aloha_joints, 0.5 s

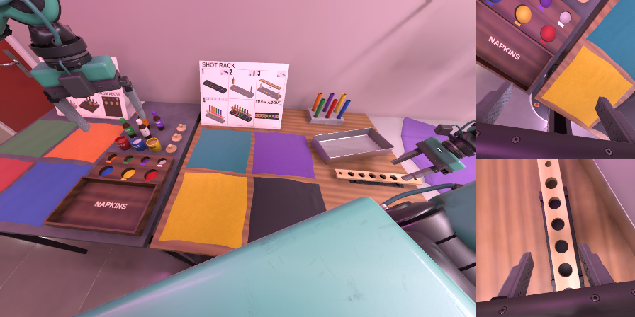R joints 6 126 -73 94 -1 59 -139, 235 -694 906, 21 46 -86, 90 -44 -1, 60. L joints 118 37 -93 105 -65 97 -111, 514 138 1142, 0 0 -100, 0 -100 0, 110. Torso joints 583. Base. Camera 126 -29 1369, 60 -22 -77, -35 -94 0
[2.056, 0.647, -1.626, 1.836, -1.135, 1.697, -1.935, 1.00, 0.113, 2.206, -1.283, 1.647, -0.014, 1.026, -2.421, 0.55, 0.583, 0.000, 0.000, 0.000]

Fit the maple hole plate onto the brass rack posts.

[2.056, 0.647, -1.626, 1.836, -1.134, 1.698, -1.935, 1.00, 0.107, 2.188, -1.265, 1.640, -0.019, 1.011, -2.408, 0.55, 0.583, 0.000, 0.000, 0.000]
